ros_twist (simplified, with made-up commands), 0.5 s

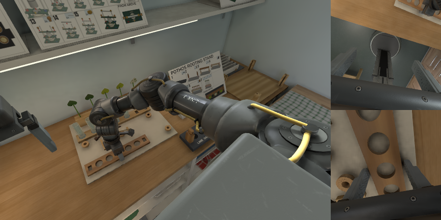R 559 -124 904, -1 0 -100, -99 12 1, 69. L 380 76 1349, 0 0 -100, 0 -100 0, 110. Base. Head -40 46. Camera 112 -52 1615, 53 -45 -72, -64 -77 0

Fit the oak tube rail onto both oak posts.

right_twist: {linear: {x: -0.005, y: -0.009, z: 0.045}, angular: {x: 0.00, y: 0.00, z: 0.00}}
right_gripper: {position: 0.045}
left_twist: {linear: {x: 0.000, y: 0.000, z: 0.000}, angular: {x: 0.00, y: 0.00, z: 0.00}}
left_gripper: {position: 0.110}
cmd_vel: {linear: {x: 0.000, y: 0.000}, angular: {z: 0.000}}
head: {pan: 0.00, tilt: 0.00}
